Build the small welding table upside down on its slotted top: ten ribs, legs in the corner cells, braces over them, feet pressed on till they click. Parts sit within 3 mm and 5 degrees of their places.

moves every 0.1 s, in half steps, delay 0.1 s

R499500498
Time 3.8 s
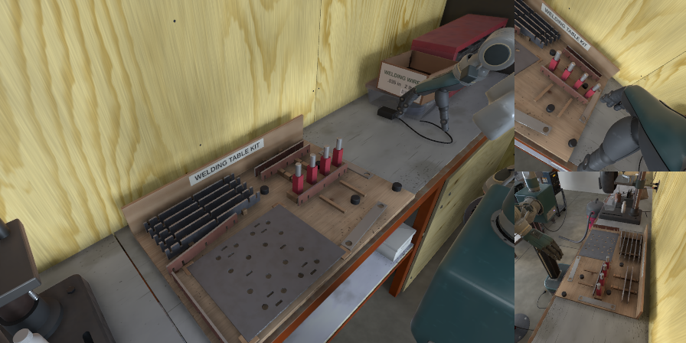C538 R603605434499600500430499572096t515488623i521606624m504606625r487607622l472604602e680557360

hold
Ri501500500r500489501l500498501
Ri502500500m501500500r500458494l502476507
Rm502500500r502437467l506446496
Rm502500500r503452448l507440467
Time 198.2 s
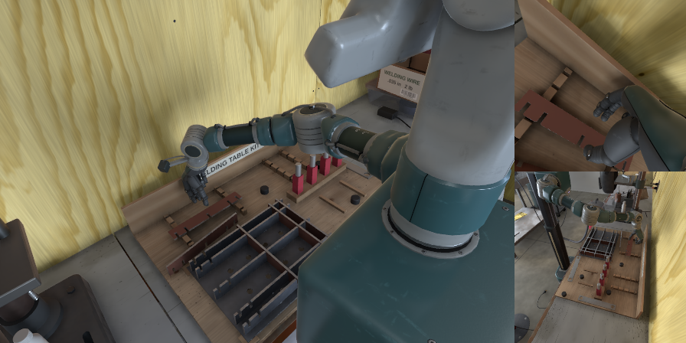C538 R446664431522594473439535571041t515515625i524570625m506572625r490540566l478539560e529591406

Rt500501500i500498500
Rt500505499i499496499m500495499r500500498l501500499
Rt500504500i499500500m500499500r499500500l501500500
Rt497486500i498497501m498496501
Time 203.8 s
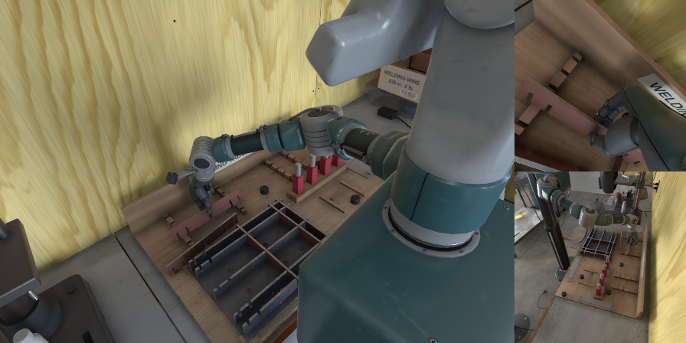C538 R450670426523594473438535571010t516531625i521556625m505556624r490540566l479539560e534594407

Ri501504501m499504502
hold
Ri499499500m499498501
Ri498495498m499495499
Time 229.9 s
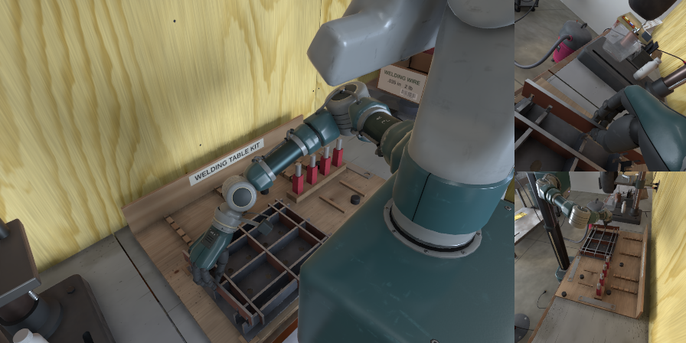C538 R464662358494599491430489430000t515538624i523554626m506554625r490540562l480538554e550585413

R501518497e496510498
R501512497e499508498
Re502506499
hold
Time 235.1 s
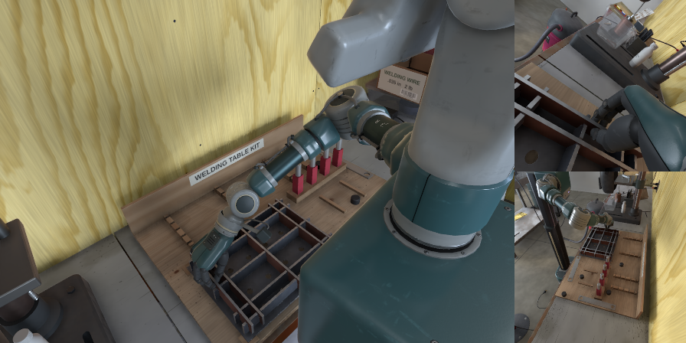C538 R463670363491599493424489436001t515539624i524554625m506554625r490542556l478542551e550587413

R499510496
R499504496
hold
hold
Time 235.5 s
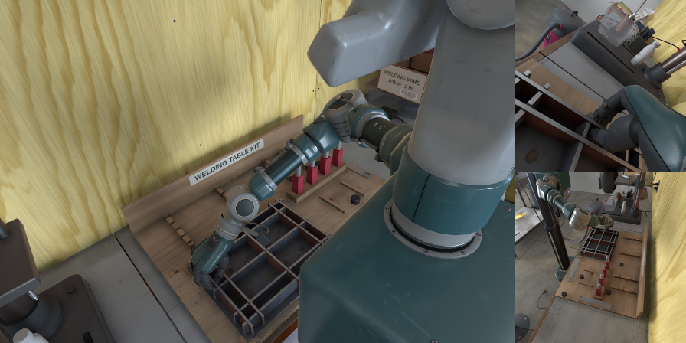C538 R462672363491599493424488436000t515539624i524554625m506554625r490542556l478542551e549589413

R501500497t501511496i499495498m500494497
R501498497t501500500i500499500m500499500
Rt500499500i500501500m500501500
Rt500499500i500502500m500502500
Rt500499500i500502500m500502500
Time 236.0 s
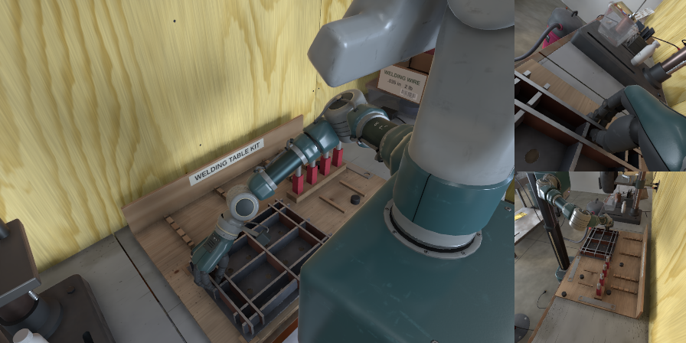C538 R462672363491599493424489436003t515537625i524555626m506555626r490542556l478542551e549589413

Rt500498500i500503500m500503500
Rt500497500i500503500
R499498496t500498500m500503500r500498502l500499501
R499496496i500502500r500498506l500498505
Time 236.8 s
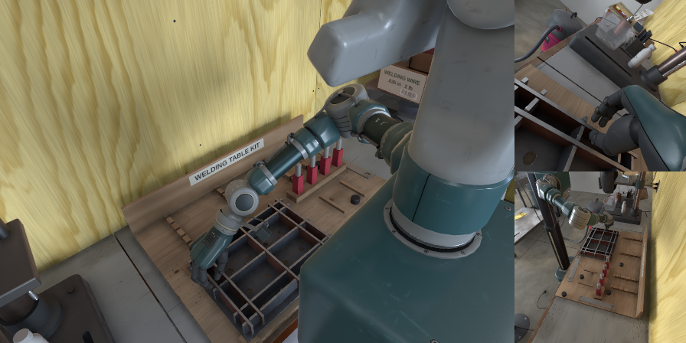C538 R462666363491599493424489436012t515534625i524560625m507560626r490540562l478540555e550586413

R501448497r500500502l501500502e511472505
R501476497r500500502
R499492496r500500502l500500502
Rr500500502l500500502
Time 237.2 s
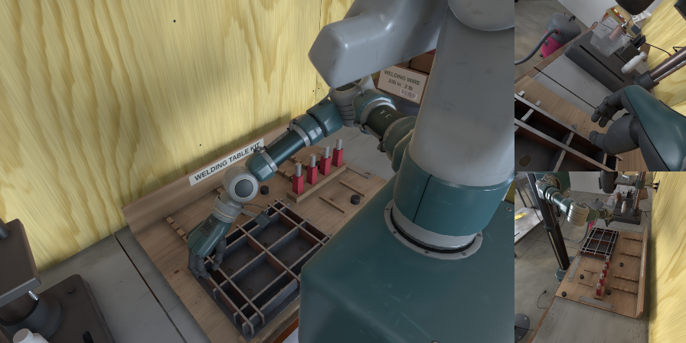C538 R462657363491599493424489436012t515534625i524560625m507560626r490540564l479540558e551579414

hold
hold
B500497500
B499488500
B498477500
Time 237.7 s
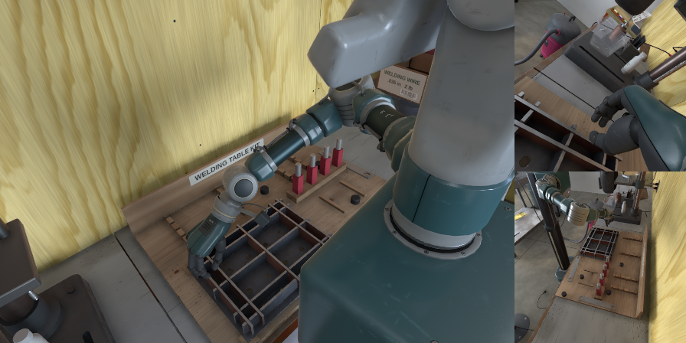C538 R463657363491599493424489436012t515534625i524560625m507560626r490540566l478540559e553579415

B498466500
B498458500
B497455500
B497456500
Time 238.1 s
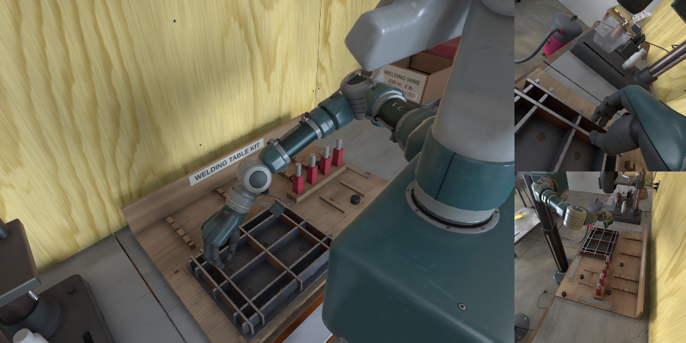C538 R472657371491599493424489436012t515534625i524560625m507560626r490540566l478540559e562579423

B497460500
B498468500
B499478500
B500491500
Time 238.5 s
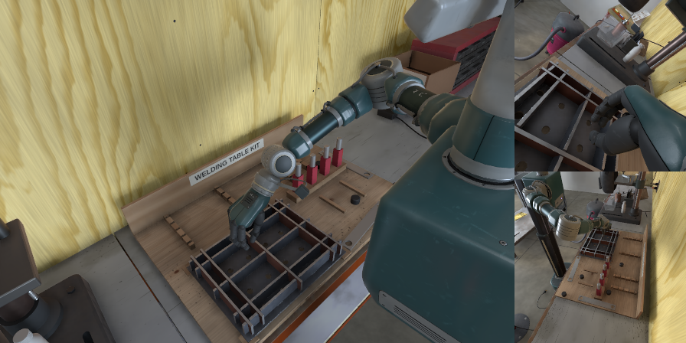C538 R486657383491599493424488436012t515534625i524560625m507560626r490540566l478540559e575579434

hold
hold
hold
hold
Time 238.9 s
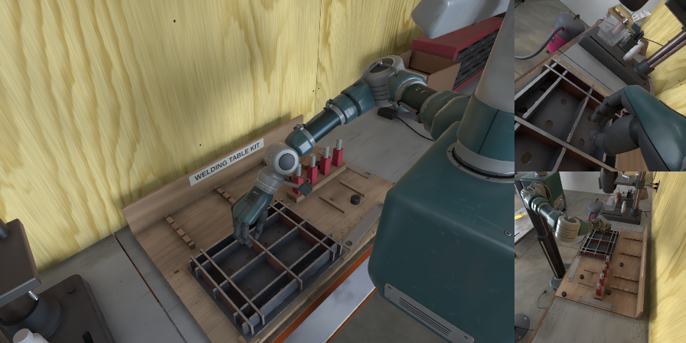C538 R487657384491599493424489436012t515534625i524560625m507560626r490540566l478540559e576579436

hold
hold
hold
hold
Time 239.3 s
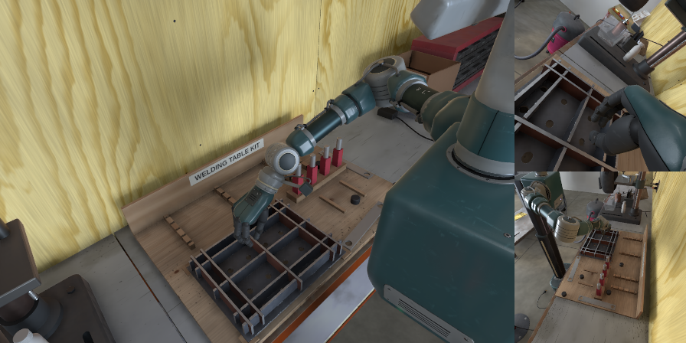C538 R488657385491599493424488436012t515534625i524560625m507560626r490540566l478540559e576579436

R512494518t500496500i500504500m500504500
R527486540502500499500t500490500i500509500m500510500
R540480560503500498500t500486500i500514500m500514500
R545478571t500483500i500516500m500516500
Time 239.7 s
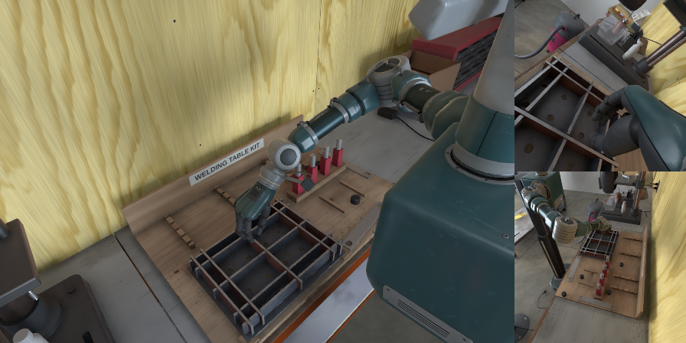C538 R491655391492599493424489436025t515527625i524567625m507567626r490540566l478540559e585579437

R546476580502500496500t500486500i500514500m500513500e565494500
R548474583502500496500e561486498
R548472583504498495500
R550474582
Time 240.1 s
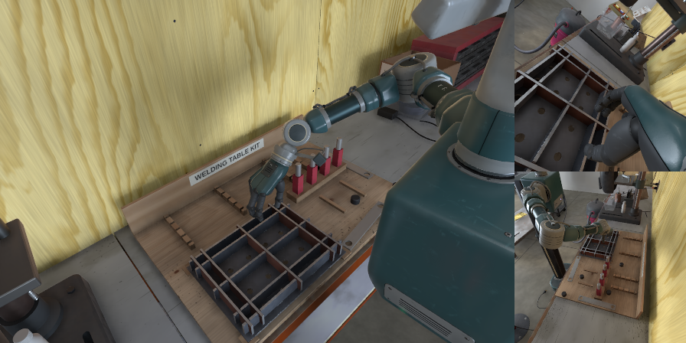C538 R501650409494600495424492436056t515511625i524583626m507582626r490540566l478540559e599577437

R550476582502500496500
R551474584504500495500
R550472582e536488493
R548474583503500498500e527490494
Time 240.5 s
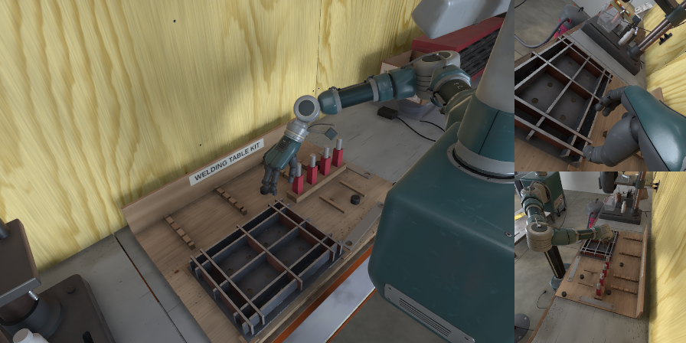C538 R511645425496600497424495435057t515511625i524583626m507583626r490540566l478540559e607577435

R547476582505500497500e523492494
R545480576504500495500e517492496
R535494556
R522510533
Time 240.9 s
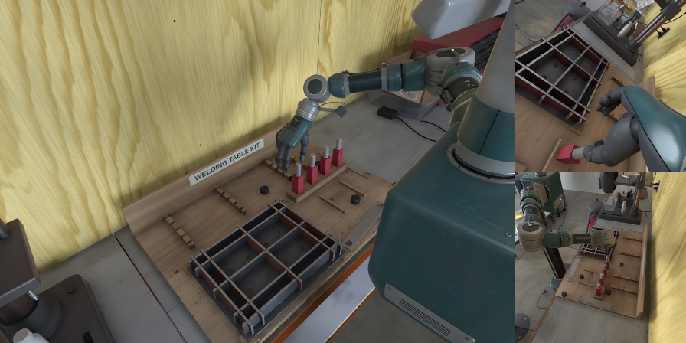C538 R521640443498600499424498435057t515511625i524583626m507583626r490540566l478540559e612574434

R509512513502498499500
hold
R501498497502500499500
R501498497
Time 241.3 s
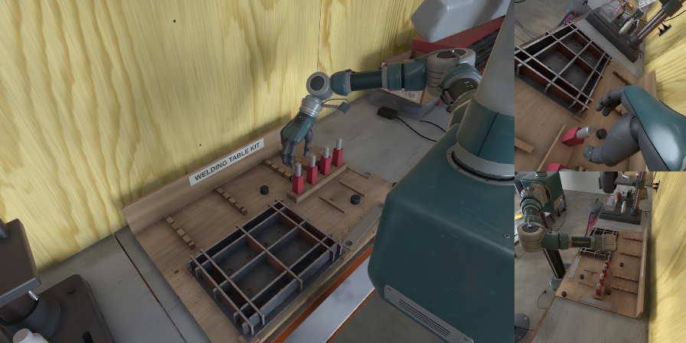C538 R524642449499600500425499434057t515511625i524583626m507583626r490540566l478540559e612575434

R501502497t500503500i500497500m500497500
R501516497t500506500i500495500m500494500
R501532497502498499500i500495500
R501548497t500504500i500495500m500494500
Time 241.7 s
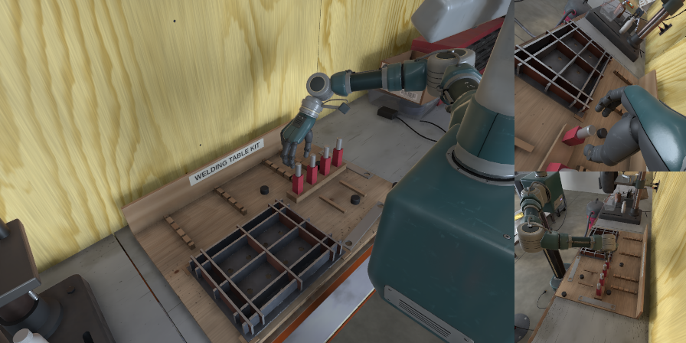C538 R524644449499600500425499434050t515514625i524580626m507579626r490540566l478540559e612576434

R498558497t500504500i500495500m500494500
R501558497t500504500i500495500m500494500
R501550497t500504500i500494500m500494500
R499540496t500505500i500494500m500494500e488512501
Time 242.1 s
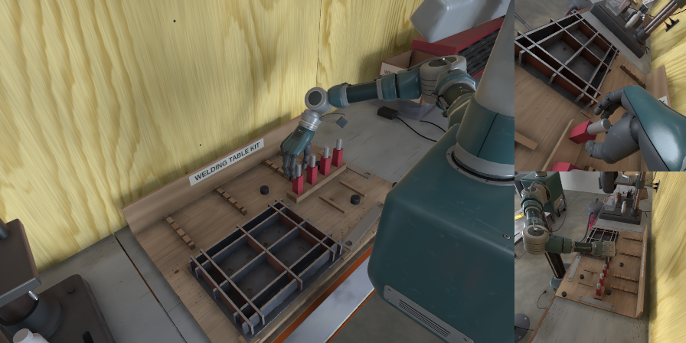C538 R524656449500600500425500434038t515519625i524573626m507571626r490540566l478540559e609581435

R499528496t500505500i500494500m500494500
R501514497t500505500i500494500m500494500
Rt500505500i500494500m500494500
Rt500505500i500494500m500499500
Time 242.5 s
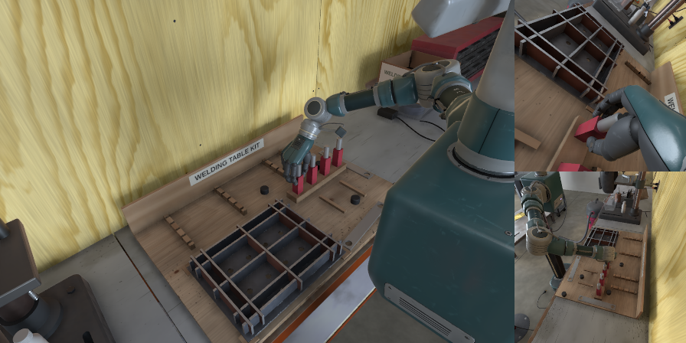C538 R524662449500600501425500434026t515524625i524566626m507565626r490540566l478540559e608582435

R501498497t500501500
Rt500511497i499495498m499493497r500500499l501500499
Rt502521493i498491496m499488495r500500497l501500497
Rt503528490i497487495m499485494
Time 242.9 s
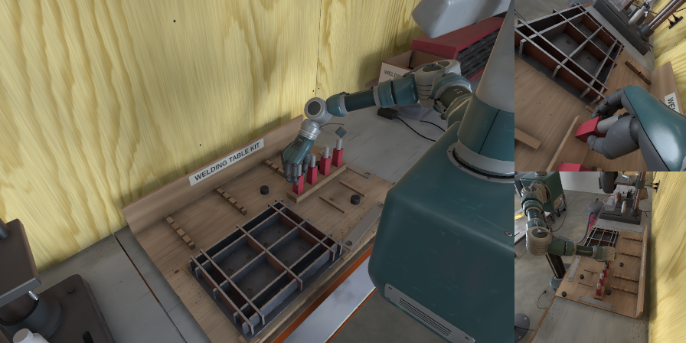C538 R524662449500600501425500434021t515526625i524563626m506563626r490540566l479540559e608582435

Rr500500497l501500497
Ri498486496m499485494r500500497
Rr500500497l500500498
Rr500500497l500500498
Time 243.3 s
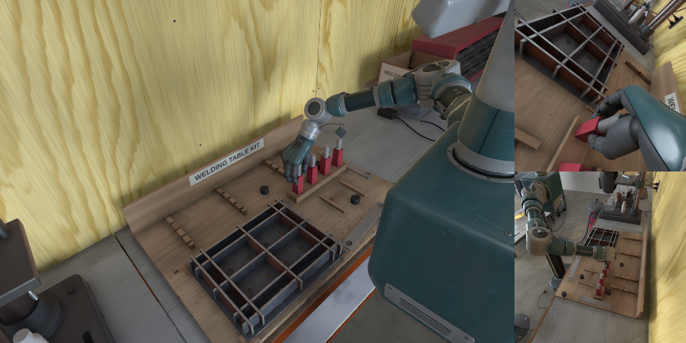C538 R524662449500600501425500434019t515528624i523563625m506562626r490540562l479540556e608582435

hold
Rr500501497l500501498
R499496498
hold
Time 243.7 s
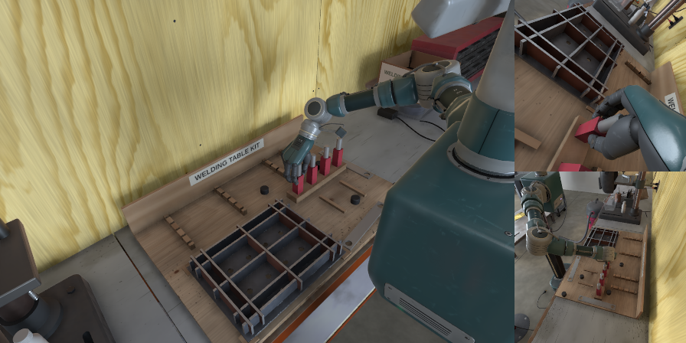C538 R524662449500600501425500434019t515528624i523563626m505562626r490540558l479540553e608582435

Ri498486495r500501499l500501499
hold
hold
R501476497t502527490r499501499l500501499
R501456497
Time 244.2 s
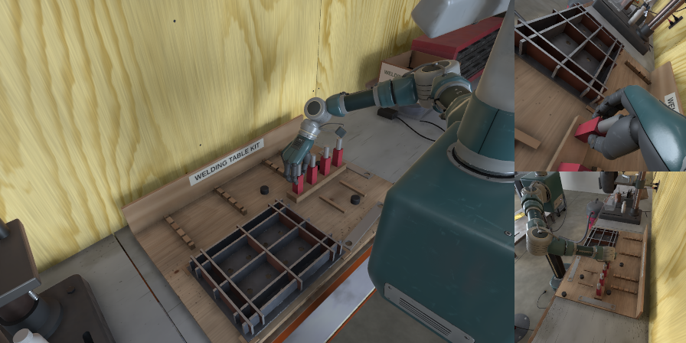C538 R524661449500600500425500434019t515528624i523562626m505562626r490541557l478542552e608582435

R501442497
R499438491
R488444467
R477458441e503482501
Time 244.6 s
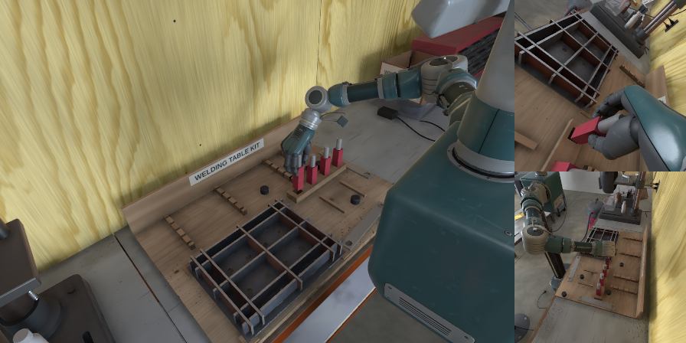C538 R524649448499600501425500434019t515528624i523562626m505562626r490542556l478542551e611578434

R469476417e497482502
R463488405
R461494398500502500500
R463494397
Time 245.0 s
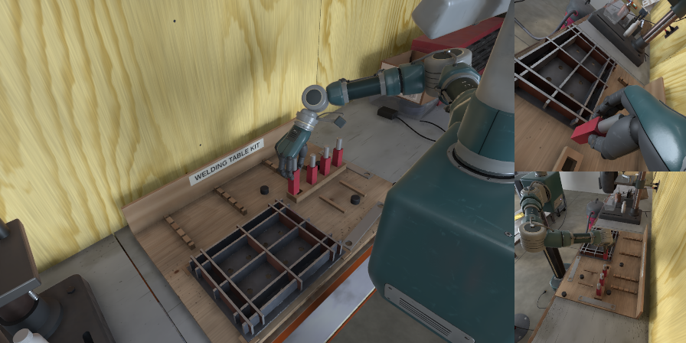C538 R518645433500600501425500434019t515528624i523562626m505562626r490542556l478542551e611575435

R463496397e471492507
R461496398e462492508
R461496398e453490509
R464496399e445488508
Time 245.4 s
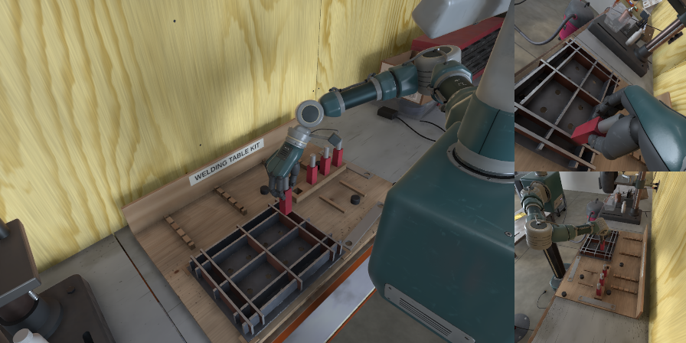C538 R510645412500600501424500434019t515528624i523562626m505562626r490542556l478542551e604574436

R462494400
R461494398
R463496397
R463496397
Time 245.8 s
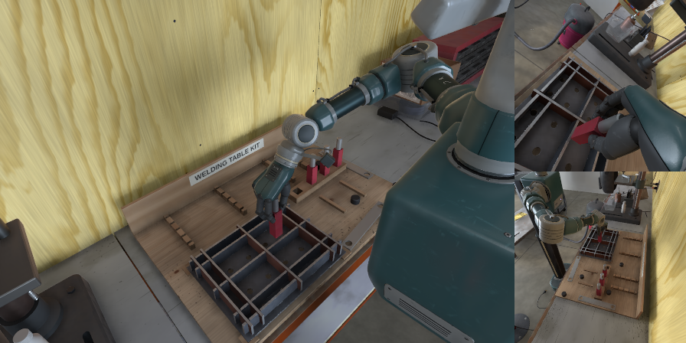C538 R501644387500600501425500434019t515528624i523562626m505562626r490542556l478542551e586571437

R462496400500502500500e412496491
R461494398e409498486
R461494398e407504480
R464496399e407514473
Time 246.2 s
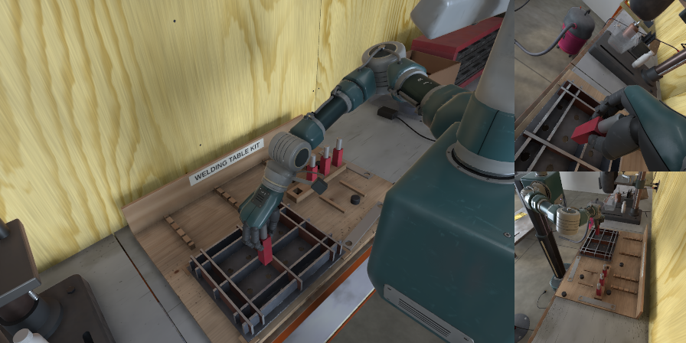C538 R494644369500600501424500435019t515528624i523562626m505562626r490542556l478542551e571570435

R465498401
R467500407498502501500
R475510430
R484518458
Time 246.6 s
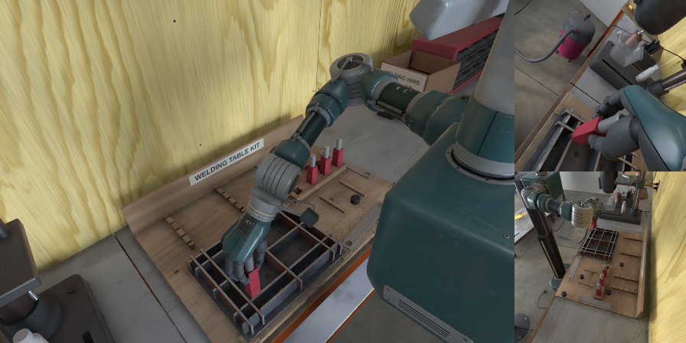C538 R486644348500600500424500435019t515528624i523562626m505562626r490542556l478542551e551575428

R494514480
hold
R502500499
hold
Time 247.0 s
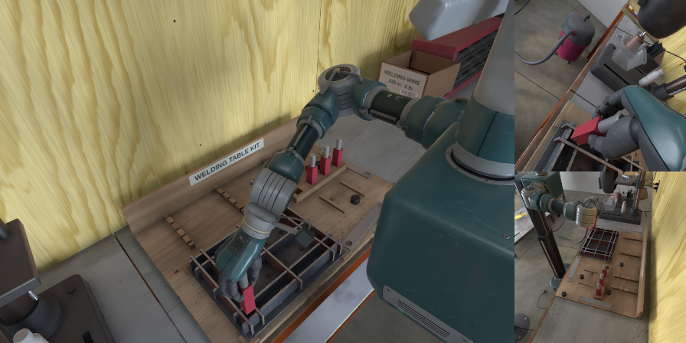C538 R484646342500600500424500435019t515528624i523562626m505562626r490542556l478542551e546578425

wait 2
R501500497
hold
R499500498
hold
R499500496
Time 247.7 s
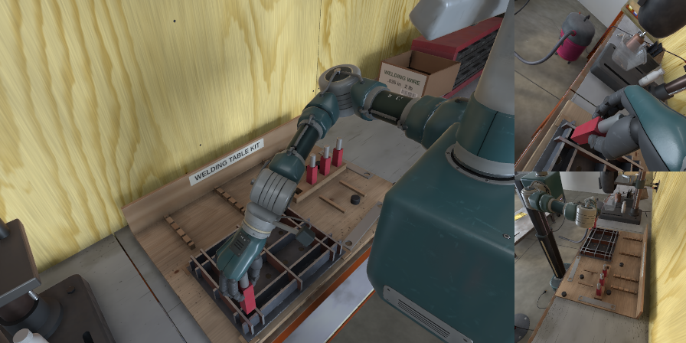C538 R484647343500600500424500435019t515528624i523562626m505562626r490542556l478542551e547579425

hold
R499506496502498499500t501526491r500501500
R499516496502494499500
R498522494500494500500
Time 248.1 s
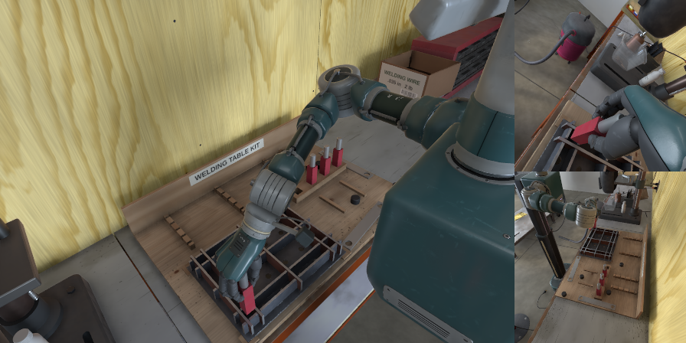C538 R484648342500600500425500434019t514528624i523562626m505562626r490543556l478542551e546579425

R501518494e498508497
R501518497e499508498
R501526497e498514497
R499532496
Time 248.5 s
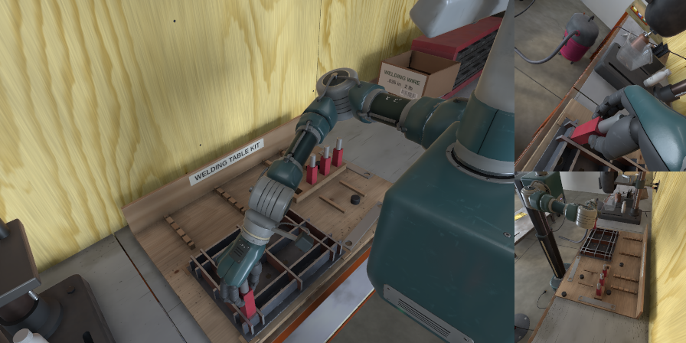C538 R484653342500600500426500433019t514528624i523562626m505562626r490543556l478542551e546582424

R499532496
R501530497
R501524497
R501514497
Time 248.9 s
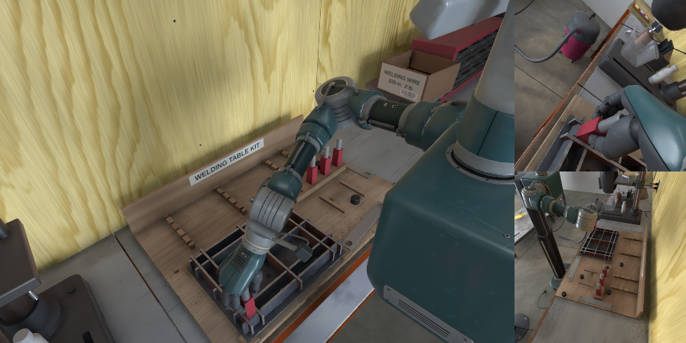C538 R484659342500600500426500433019t514528624i523562626m505562626r490543556l478542551e546586424

R499506496
hold
hold
hold
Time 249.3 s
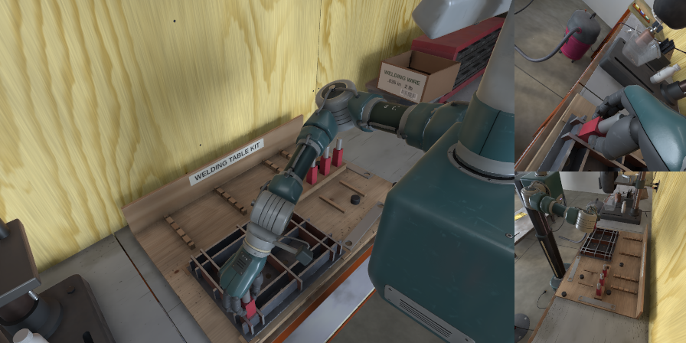C538 R484660342500600500426500433019t514527624i523562625m505561626r490543556l478542551e545587423

Rt501514496i499493498m500493497
R499504498t500501500i500501500m500500501
Rt500499500m500501500
Rt500499500i500502500m500502500
Rt500499500i500502500m500502500
Rt500498500i500503500m500503500
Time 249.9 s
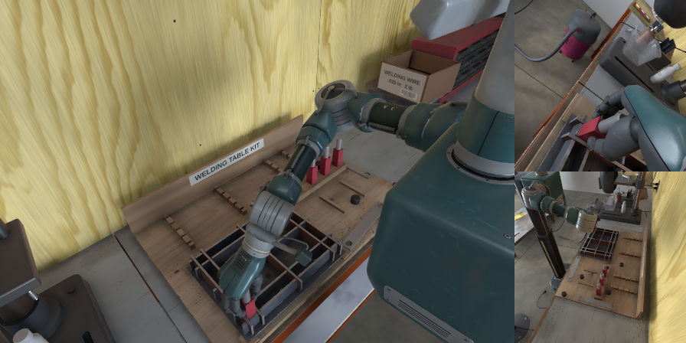C538 R484661342500600500426500433024t514524625i523564625m505563626r490543556l478542551e545587423

Rt500494500i500508500m500509500r500499502l501498502
R501498497t501495499m500508499r500498506l500499502
Rt501499500m501505499r500499505l500499504
R501496497l500499503
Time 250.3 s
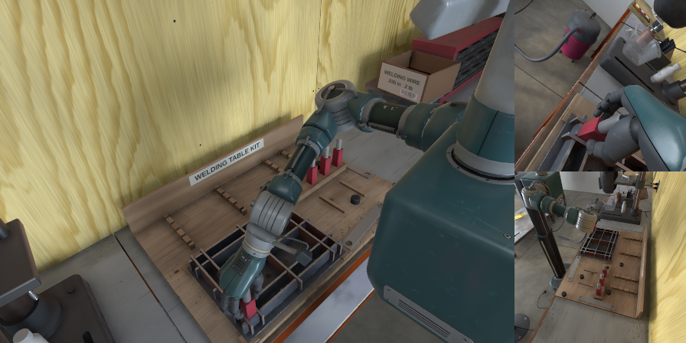C538 R484661342500600500426500433037t515519624i523571625m506571626r490541560l478541553e546587424

R501482497t500496500i500506500m500506500r500500502l501497504
R501464497t500490500i500511500m500511500r500500502l501498503
R501454497m500510500r500500502l501500504
R501448497r500500502l501500502
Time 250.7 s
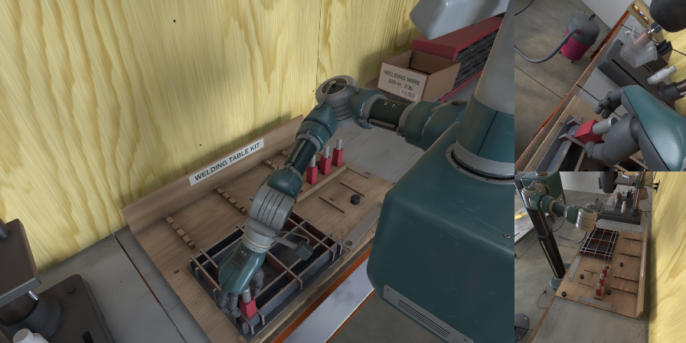C538 R484656342500600500426500433051t515514624i523580626m506580625r490541563l479538557e546585424

R501442497500504500500l500500501
R502438503500510500500r500499501l500500501e507456507
R511432524500520500500r500499501
R524430547502530499500
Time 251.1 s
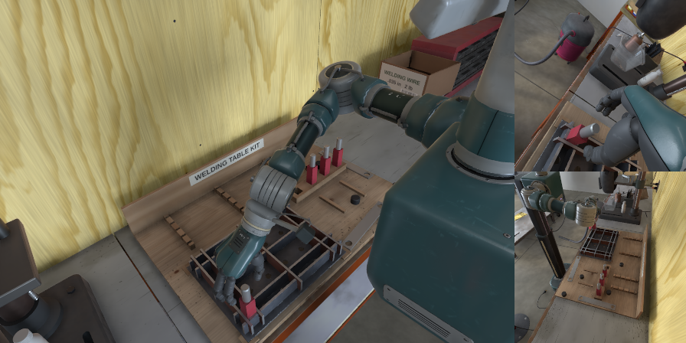C538 R485641344500600500421500439058t515510624i523583625m506583625r490540565l479539560e549574427

R535446568500534500500
R540468582500534500500
R544488591500534500500
R544498591502534499500e603494525
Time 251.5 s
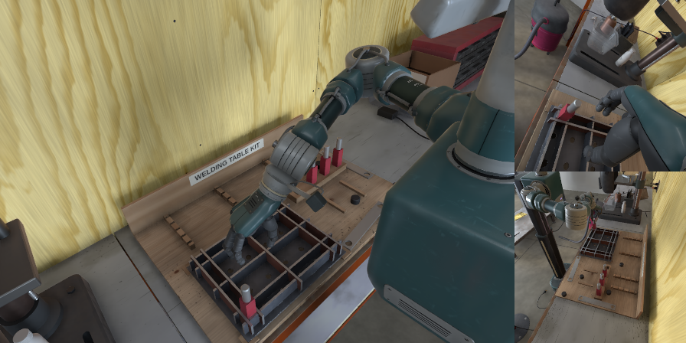C538 R492633359499600500409499458058t515510624i523583625m506583625r490540566l479539560e562570433

R545504593502536499500e606494519
R544504595502536499500
R546506599502536499500
R546508599500538500500
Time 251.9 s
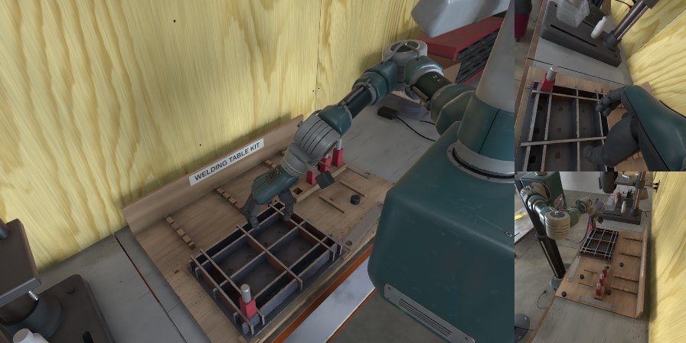C538 R502633381499600500401499483058t515510624i523583625m506583625r490540566l479539560e585570437

R546506599500538500500
R548506598502536499500
R548506598502536499500
R546506599502538499500
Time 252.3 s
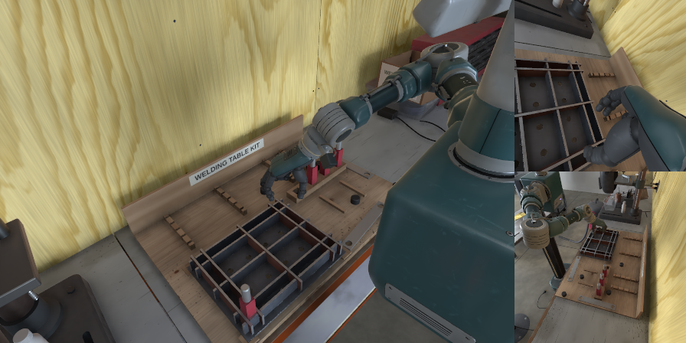C538 R513635406499600500401499515058t515510624i523583625m506583625r490540566l479539560e613572434

R546506599502538499500e571498477
R546504599500536500500e566498476
R546504599500536500500e557502474
R548506598502538499500e547502476
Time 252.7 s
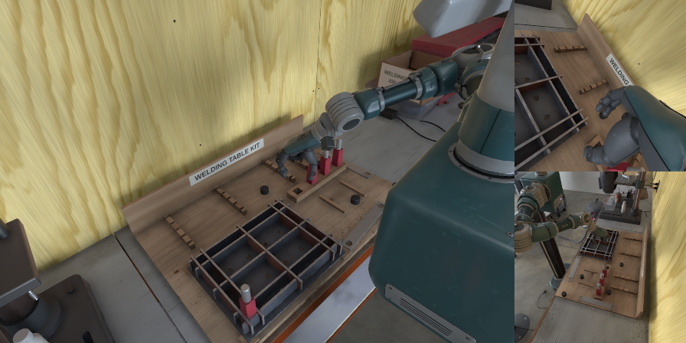C538 R523636428499600500409500541058t515510624i523583625m506583625r490540566l479539560e626573429

R547504596502538499500e539502479
R545504597502536499500e531502482
R544506595502536499500e524502486
R543508589503534501500e517502489
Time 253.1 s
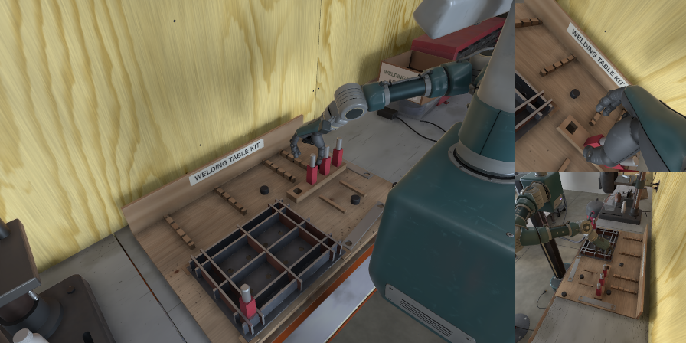C538 R533638450500600500424500565058t515510624i523583625m506583625r490540566l479539560e633573425

R533518564501528502500e509502496
R521524539500520500500
R508516516502510499500
hold
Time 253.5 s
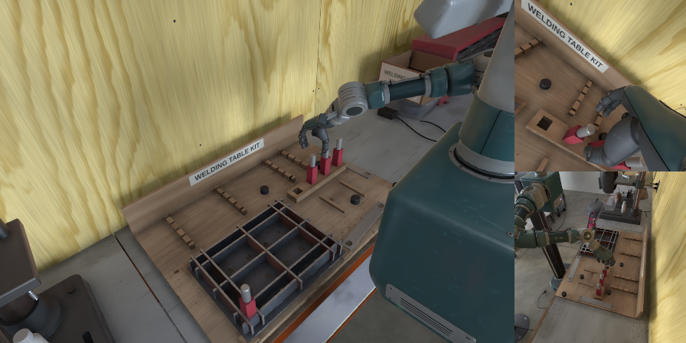C538 R538642460500600500434500575058t515510624i523583625m506583625r490540566l479539560e634573425

hold
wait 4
R498498497
hold
hold
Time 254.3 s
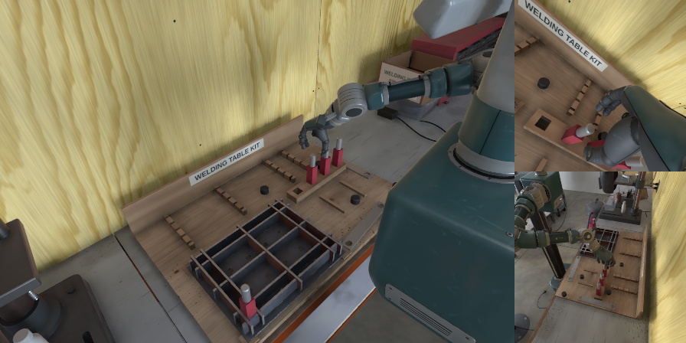C538 R538642460500600501435499576058t515510624i523583625m506583625r490540566l479539560e633573425

R501498497
hold
R499506496500502500500t500505500i500495500m500495500
R498522497
R498542497500502500500t500505500i500495500m500495500
R498554497t500504500i500495500m500495500
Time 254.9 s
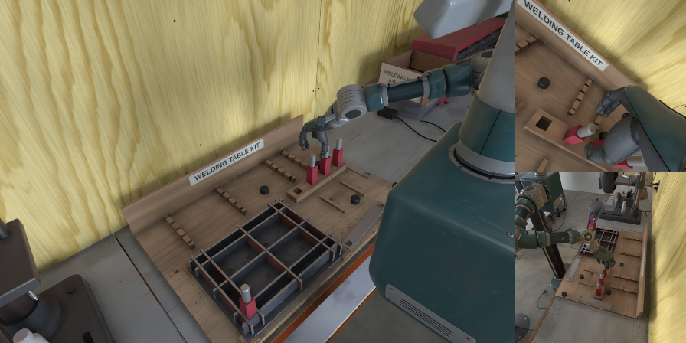C538 R538644460500600500435500576051t515514625i523579625m506580625r490540566l479539560e633574426

R498558497t500504500i500495500m500495500
R499556496t500504500i500495500m500495500
R502546496t500504500i500495500m500495500
R501534497501500502500t500504500i500495500m500495500
